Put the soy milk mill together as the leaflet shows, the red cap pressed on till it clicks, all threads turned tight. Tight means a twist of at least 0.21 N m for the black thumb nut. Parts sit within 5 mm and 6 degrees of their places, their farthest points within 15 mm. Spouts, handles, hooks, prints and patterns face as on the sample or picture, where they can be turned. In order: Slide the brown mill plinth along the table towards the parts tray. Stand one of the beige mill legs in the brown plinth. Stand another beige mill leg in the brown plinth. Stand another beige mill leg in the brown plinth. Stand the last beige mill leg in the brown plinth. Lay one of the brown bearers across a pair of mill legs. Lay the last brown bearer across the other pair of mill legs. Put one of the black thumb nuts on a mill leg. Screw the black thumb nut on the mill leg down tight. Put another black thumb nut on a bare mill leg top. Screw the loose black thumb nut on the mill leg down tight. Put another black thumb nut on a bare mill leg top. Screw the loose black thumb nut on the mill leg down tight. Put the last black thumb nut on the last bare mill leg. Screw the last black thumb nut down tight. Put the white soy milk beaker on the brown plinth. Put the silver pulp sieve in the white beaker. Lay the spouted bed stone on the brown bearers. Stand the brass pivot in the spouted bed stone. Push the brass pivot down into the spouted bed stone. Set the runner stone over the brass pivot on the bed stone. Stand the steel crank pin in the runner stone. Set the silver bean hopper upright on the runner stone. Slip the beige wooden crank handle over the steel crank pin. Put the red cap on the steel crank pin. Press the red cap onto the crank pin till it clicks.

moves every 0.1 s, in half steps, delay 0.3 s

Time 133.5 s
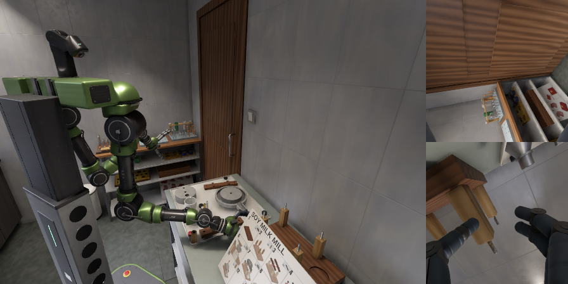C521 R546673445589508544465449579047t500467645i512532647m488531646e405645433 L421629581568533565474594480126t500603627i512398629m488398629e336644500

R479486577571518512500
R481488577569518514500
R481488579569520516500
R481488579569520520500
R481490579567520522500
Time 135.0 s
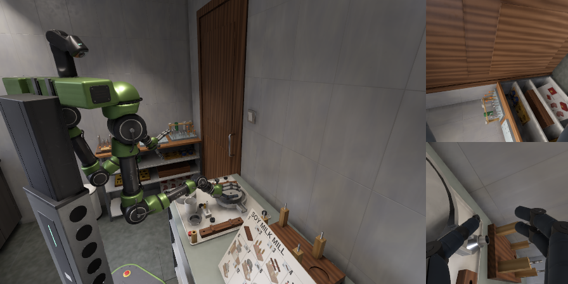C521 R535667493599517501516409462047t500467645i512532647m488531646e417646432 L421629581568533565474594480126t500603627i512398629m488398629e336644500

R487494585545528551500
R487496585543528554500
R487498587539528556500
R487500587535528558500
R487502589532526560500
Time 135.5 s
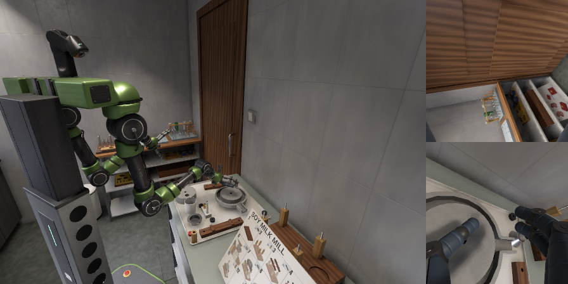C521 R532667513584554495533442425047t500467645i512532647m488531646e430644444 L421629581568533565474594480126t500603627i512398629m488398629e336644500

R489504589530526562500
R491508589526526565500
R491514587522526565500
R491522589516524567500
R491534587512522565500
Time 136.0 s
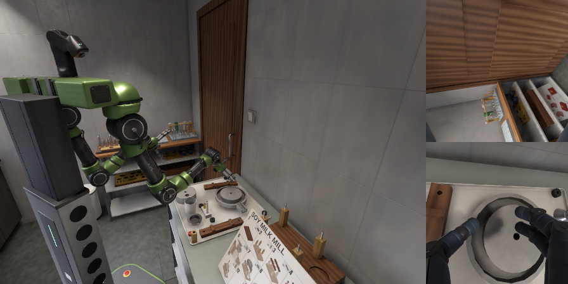C521 R529669533551586497533477408047t500467645i512532647m488531646e446638460 L421629581568533565474594480126t500603627i512398629m488398629e336644499

R493542577507518558500
R491550559505514546500
R492550537502510530500
R495542518501506516500
R496526506502502506500
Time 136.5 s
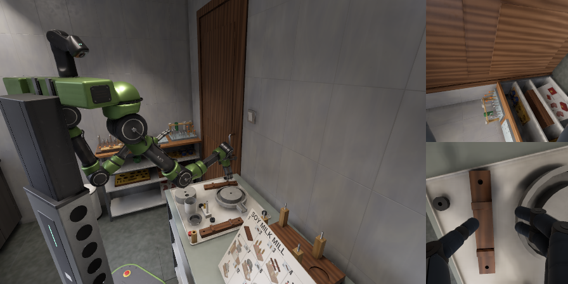C521 R527676549510599500524497403047t500467645i512532647m488531646e463624474 L421629581568533565474594480126t500603627i512398629m488398629e335644499

R498510500502500502500
hold
hold
R498498500
hold
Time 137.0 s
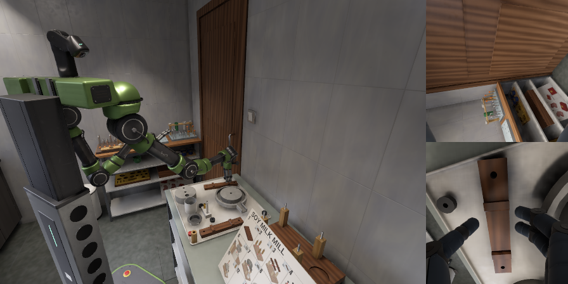C521 R526683553499600500521501402047t500467645i512532647m488531646e466620477 L421629580568533565474594480126t500603627i512398629m488398629e335644499

R498500500
R498510498
R498522498500500498500
R500536498
R498544498
R498542498
R498534498
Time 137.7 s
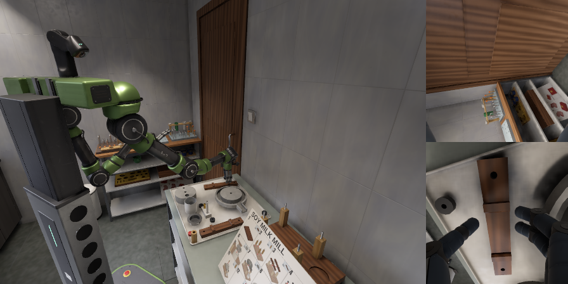C521 R526686553500600500521500402047t500467645i512532647m488531646e466620477 L421629581568533565474594480126t500603627i512398629m488398629e335644499

R498518498
hold
hold
Rt500504500i500496500m500496500
Ri500495500
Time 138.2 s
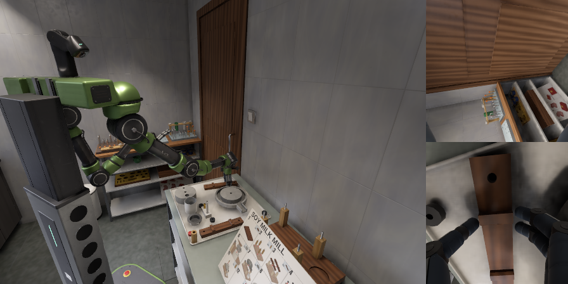C521 R526693553500600500521500402047t500467645i512532647m488531646e467619478 L421629581568533565474594480126t500603627i512398629m488398629e335644499

Rt500504500m500495500
Rt500504500i500495500m500496500
Rt500504500i500495500m500496500
Rt500500501i500499500m500499500
Rt500513496i500490497m500490497
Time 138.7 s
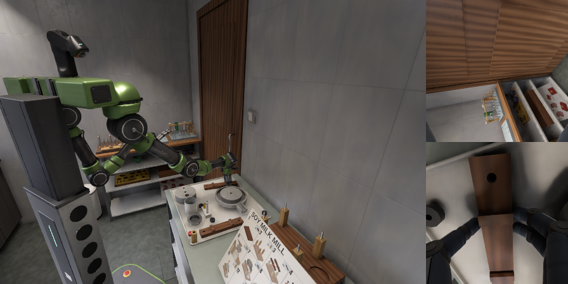C521 R526693553500600500521500402038t500472645i512527647m488527646e467619478 L421629581568533565474594480126t500603627i512398629m488398629e335644499

Rt500527489i500480493m500480493
Rt500537481i500472488m500472489
Rt500534483i500472489
Rt500534483i500470488m500471488
Rt500533484m500470489
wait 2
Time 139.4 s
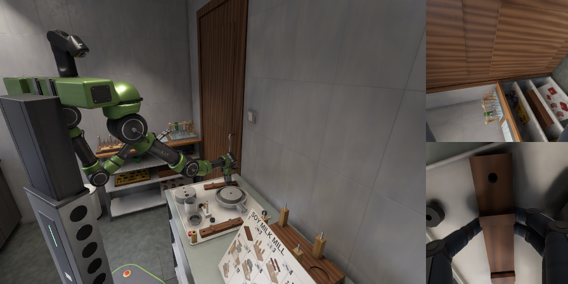C521 R526693553500600500521500402033t500475644i512525646m488525646e467619478 L421629581568533565474594480126t500603627i512398629m488398629e335644499

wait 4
R496482500
R498464498
R500440494500502500500
R503420486500504500500
R514408467498510500500
R529404446498516500500
R542414423498524500500
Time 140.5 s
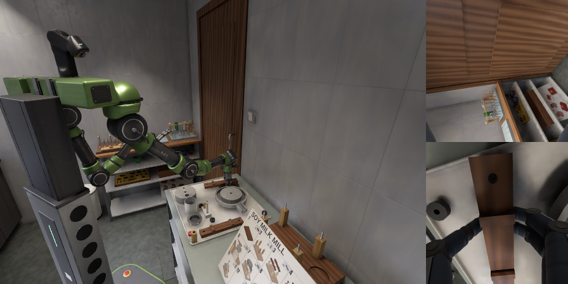C521 R527685552500600500520500402033t500475644i512525646m488526646e466621476 L421629581568533565474594480126t500603627i512398629m488398629e335644499

R549428411500528502500
R554444401498532502500
R558458396498534502500
R558468394498534500500
R558476394498534500500
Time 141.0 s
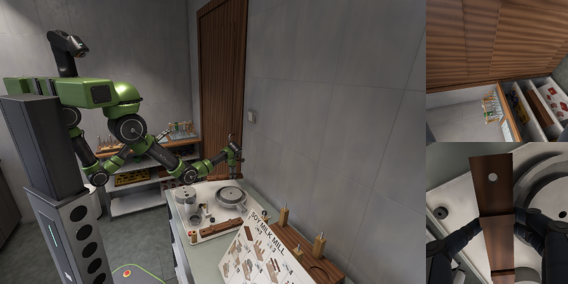C521 R535668537500600500504500400033t500475644i512525646m488526646e467625469 L421629580569533565474594480126t500603627i512398629m488398629e335644499

R552484401498530500500
R547492415498526500500
R532500436498520500500
R522506459500514500500
R509504477
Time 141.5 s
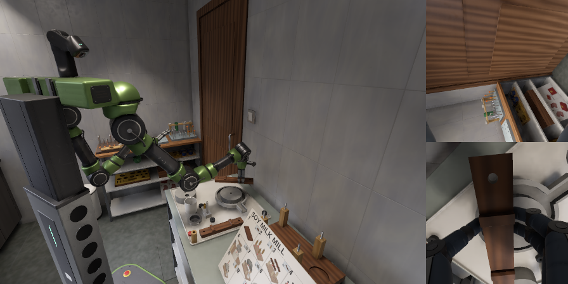C521 R548664515499600499480499402033t500475644i512525646m488526646e469627460 L421629580569533565474594480126t500603627i512398629m488398629e335644499

hold
hold
hold
B499499500
B495492502
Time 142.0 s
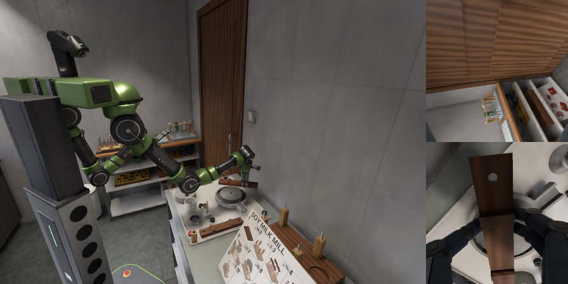C521 R551665510499600499474499403033t500475644i512525646m488526646e470627457 L421629581568533565474594480126t500603627i512398629m488398629e335644499

B487479504
R500498496500500500500t500532485m500470487 B480466506
B476460507
B478463507
B484474505
hold
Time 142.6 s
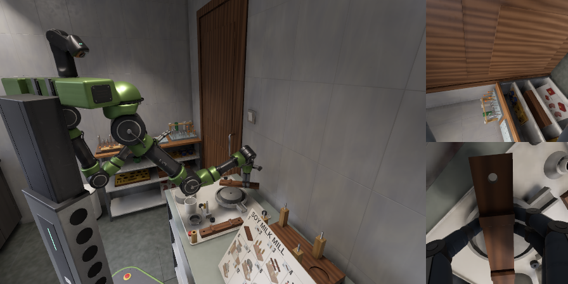C521 R555665504500600498475498403033t500475644i512525646m488525646e476627447 L423629573568533566474594480126t500603627i512398629m488398629e341644487

hold
hold
hold
hold
hold
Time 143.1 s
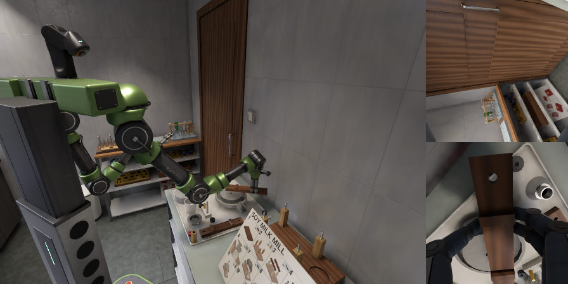C521 R559665497500600498477498403033t500475644i512525646m488525646e480627442 L427629565567533567474594479126t500603627i512398629m488398629e345644481

hold
hold
hold
hold
hold
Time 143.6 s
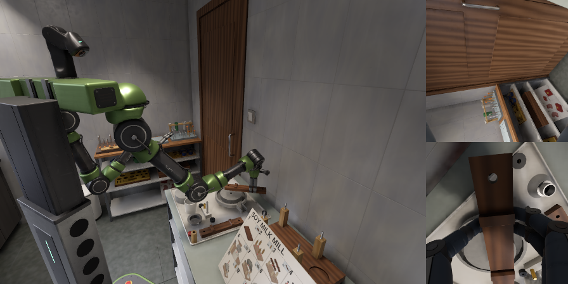C521 R560666496499600499476499403033t500475644i512525646m488525646e480627442 L428629563567533567474594480126t500603627i512398629m488398629e345644481

hold
R498486496
R498472498
R500454498
R504442490500504500500
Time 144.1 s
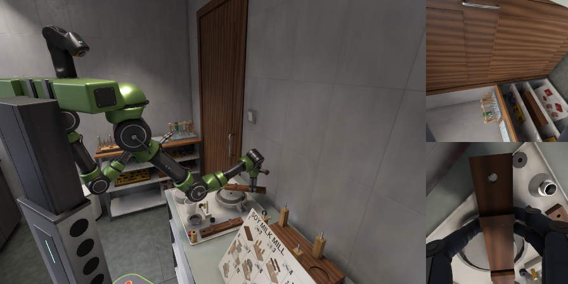C521 R560665496500600499477499403033t500475644i512525646m488525646e480627442 L428629564567533567474594480126t500603627i512398629m488398629e345644481

R519436465500512500500
R534436437500520500500
R551446408500528502500
R560456392500534502500
R566466386498536502500
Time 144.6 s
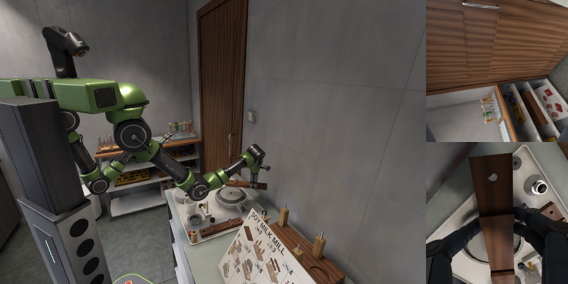C521 R563654492500600499471499404033t500475644i512525646m488525646e483625441 L428629564567533567474594480126t500603627i512398629m488398629e345644481

R568472384498538500500
R568480384498538500500
R568484382498538500500
R566488380498538500500
R568490382500538500500
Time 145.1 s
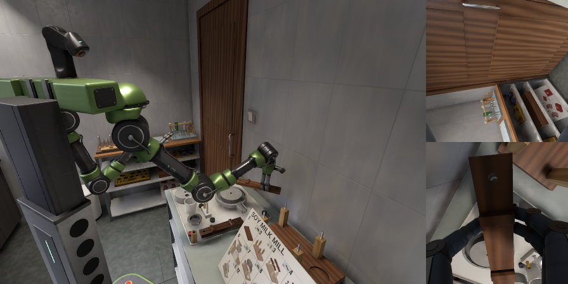C521 R576648471498600499450498414033t500475644i512525646m488525646e490622433 L428629564567533567474594480126t500603627i512398629m488398629e345644481

R568494382500538500500
R568496382500538500500
R568500382498538500500
R566502384498536498500
R562506392498534498500
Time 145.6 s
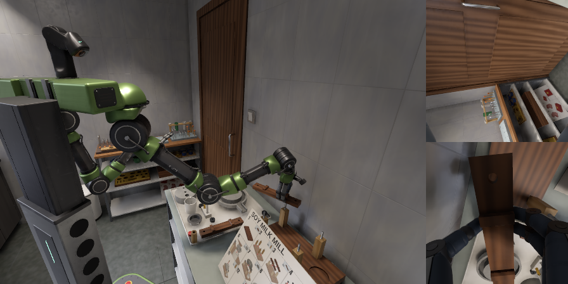C521 R591646445497600499427497431033t500475644i512525646m488525646e498616423 L428629564567533567474594480126t500603627i512398629m488398629e345644481

R553510404498530498500
R540514429500522500500
R524514451500516500500
R511510476
hold
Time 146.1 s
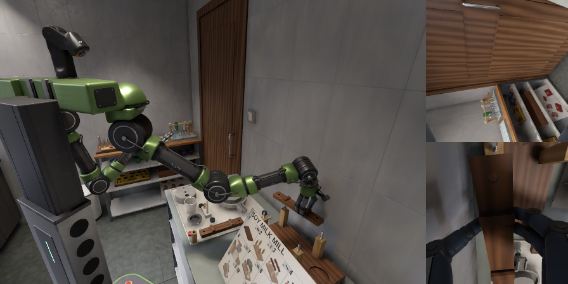C521 R605648422496600499412496452033t500475644i512525646m488525646e506606415 L428629564567533567474594480126t500603627i512398629m488398629e345644481

hold
hold
hold
Rt500532486i500469487m500469486
R496496500502500500500
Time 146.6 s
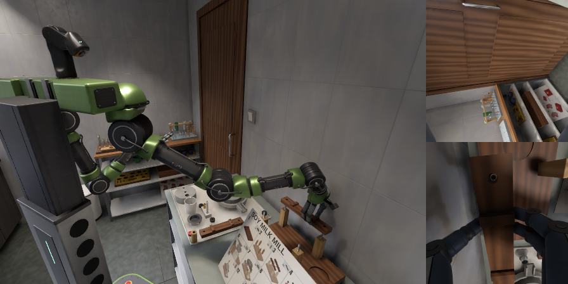C521 R607650417496600499410496457033t500475644i512525646m488525646e507605414 L428629564567533567474594480126t500603627i512398629m488398629e345644481

R496496500506500502500
R496500498508502502500
R498504498510502504500
R496508498
R496510500
R494512500502500500500
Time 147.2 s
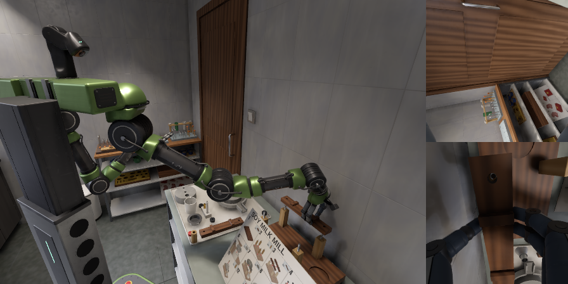C521 R607651418495600502410497457033t500475644i512525646m488525646e508604413 L428629564567533567474594480126t500603627i512398629m488398629e345644481

R496512502
R496510502
hold
hold
hold
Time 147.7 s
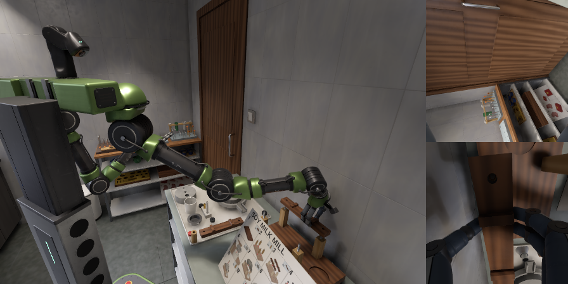C521 R607654418495600504410497457033t500475644i512525646m488525646e508604412 L428629564567533567474594480126t500603627i512398629m488398629e345644481

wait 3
R496496500
hold
hold
R494506500498498500500
R494516502496498498500
R494526502496498498500
R494528502496498496500
R496526500
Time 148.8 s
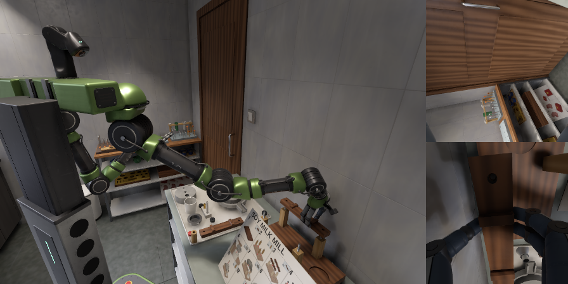C521 R607655418495600504410497457033t500475644i512525646m488525646e507605413 L428629564567533567474594480126t500603627i512398629m488398629e345644481

R496522500
R496514500
R496506500500500500500
hold
hold
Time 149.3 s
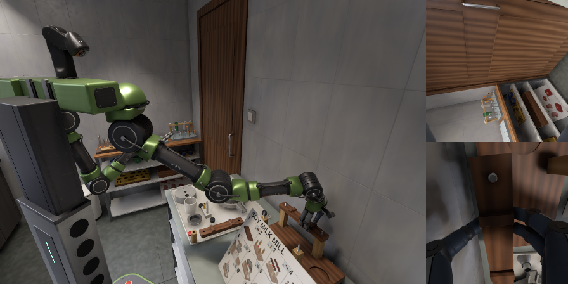C521 R607661418496600501410497456033t500475644i512525646m488525646e506606414 L428629564567533567474594480126t500603627i512398629m488398629e345644481

R496502498
Rt500525491i500477492m500476491
R496500498t500509498i500492498m500492498
R496498498t500499500i500501500m500501500
Rt500498500i500502500m500502500
R496498500t500497500i500503500m500503500
Rt500497500i500504500m500504500
Rt500493500i500506500m500506500
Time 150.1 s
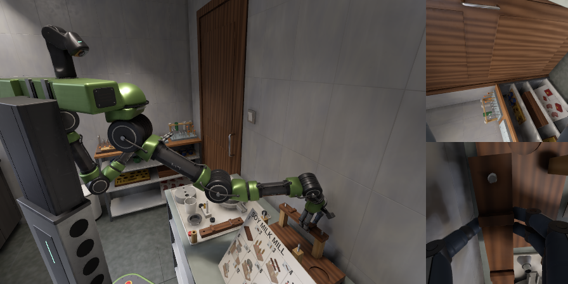C521 R607661418496600501410497456037t500473645i512526646m488526646e506606414 L428629564567533567474594480126t500603627i512398629m488398629e345644481

Rt500495500
hold
R498492498t500498501 L496494500
R498480498e502480500 L496482500e502482502
R498462498e502462500 L498464500e502464502
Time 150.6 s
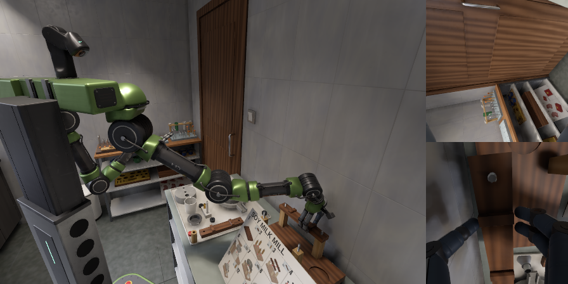C521 R607662419496600501410497456049t500466645i512532646m488532646e506606414 L428629564567533567474594480126t500603627i512398629m488398629e345644481

R496442498e502448502 L498446498e504448502
R496434498e502442502 L496436498e506444506
R496434498e502444502 L496436498e506446506
R496440500e504444502 L496442500e504448504
R496446500e502444502 L498448500e502448502
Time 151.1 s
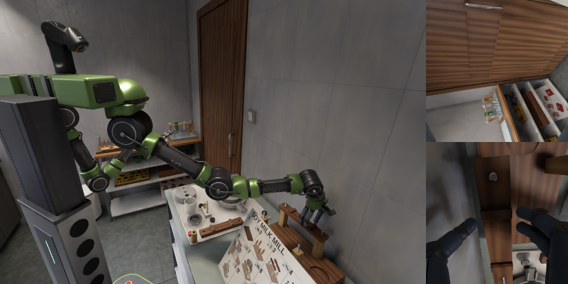C521 R607655418496600501410497456051t500465646i512533646m488533646e506600414 L428623564567533567474594480126t500603627i512398629m488398629e345637481

R496446500e502444502 L498448500e502446500
R496450500e502442502 L498450498e500446498
R496458498e502444502 L496460498e496448494
hold
hold
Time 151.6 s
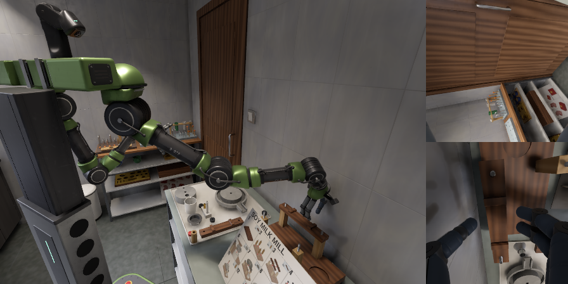C521 R607643418496600501410497456051t500465646i512533646m488533646e506588414 L428610564567533567474594480126t500603627i512398629m488398629e345626482

hold
R498496500 L498496500
hold
hold
R486488504500496500500
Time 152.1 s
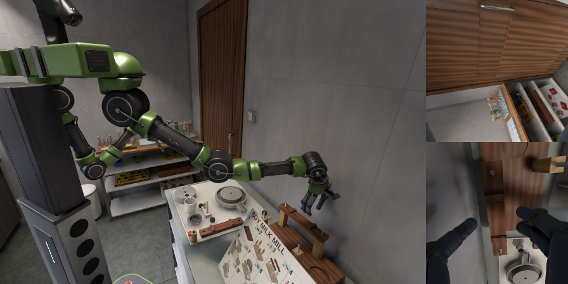C521 R606639418496600501410497456051t500465646i512533646m488533646e506584413 L428607564567533567474594480126t500603627i512398629m488398629e345622481

R472482509500490500500t500507499i500496500m500496500
R451482518500478498500t500502500i500499501m500499501
R429490527500468498500t500510498i500493499m500493499
R409502533500460498500t500499500i500501500m500501500
R399508538500456500500i500501500m500501500
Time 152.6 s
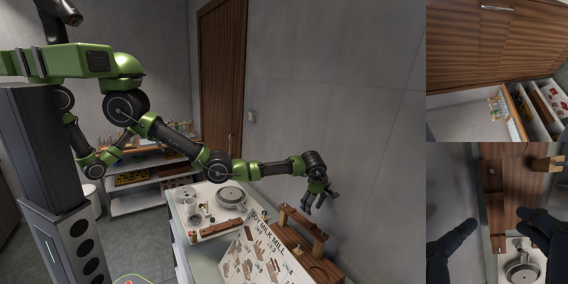C521 R604638419496600501412497453047t500467645i512532646m488532646e503588414 L428606564567533567474594480126t500603627i512398629m488398629e345622481

R393516538500454500500
R393520540502452500500
R391524540502452500500
R391526540502452502500
R391530540500452502500
